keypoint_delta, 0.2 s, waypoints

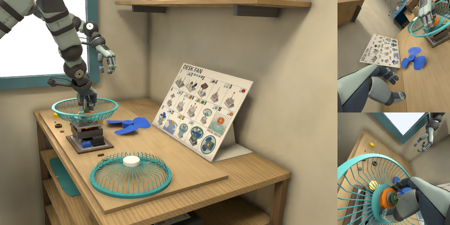R -282 349 1088, 0 100 0, 16 0 99, 49, tips 12 9 104, 20 71 105, 6 70 105, -8 34 55. L -271 256 1422, 0 100 0, -87 0 49, 29, tips 12 -18 105, 20 -60 105, 5 -60 106, -8 -34 56. Base. Camera 469, 1 30 96, 100 -4 0

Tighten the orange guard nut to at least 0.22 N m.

R502501500473501515526501484t501502500i500499500m500496500r500500500 L501501500503499499495499503t500500500i500500500m500500500r500500499 B500500500
